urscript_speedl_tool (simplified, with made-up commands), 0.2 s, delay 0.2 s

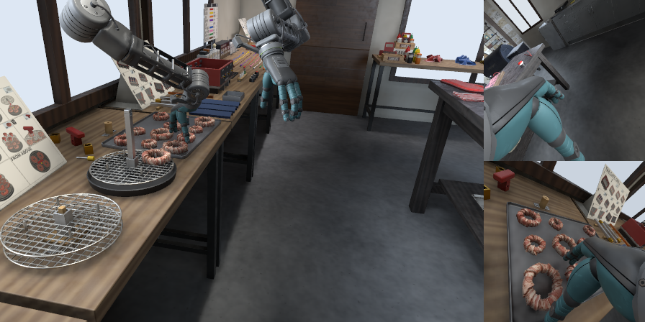R -195 449 1188, 0 100 1, -56 0 83, 96, tips 15 -10 124, 24 103 125, 6 103 126, -10 40 66. L 100 266 915, 0 100 0, -49 0 87, 96, tips 15 12 123, 21 -106 124, 4 -106 125, -13 -107 122. Base. Camera 1368, 2 42 91, 100 -5 0

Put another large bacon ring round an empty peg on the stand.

right: speedl(in_tool([-0.002, 0.112, -0.014, 0.00, 0.00, 0.00]), a=5)
right: rq_move(0)
right: set_thumb([0.000, 0.000, 0.000])
right: set_index([0.000, 0.000, 0.000])
right: set_middle([0.000, 0.000, 0.000])
right: set_ring([0.000, 0.000, 0.000])
left: speedl(in_tool([0.000, 0.000, 0.000, 0.00, 0.00, 0.00]), a=5)
left: rq_move(0)
left: set_thumb([0.000, 0.000, 0.000])
left: set_index([0.000, 0.000, 0.000])
left: set_middle([0.000, 0.000, 0.000])
left: set_ring([0.000, 0.000, 0.000])
set_base([0.000, 0.000, 0.00])
